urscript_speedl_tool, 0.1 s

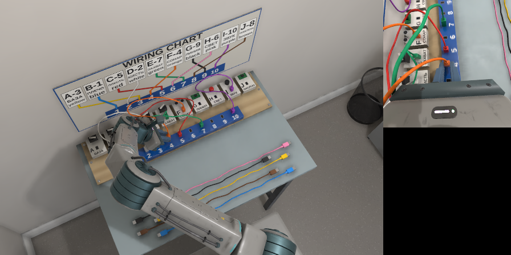R -84 1284 578, 52 81 26, 44 0 -90, 14. Base. Camera 1358, 1 90 43, 100 -1 0

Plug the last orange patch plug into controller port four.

speedl(in_tool([-0.013, -0.001, 0.020, 0.00, 0.00, 0.00]), a=5)
rq_move(255)
set_base([0.000, 0.000, 0.00])
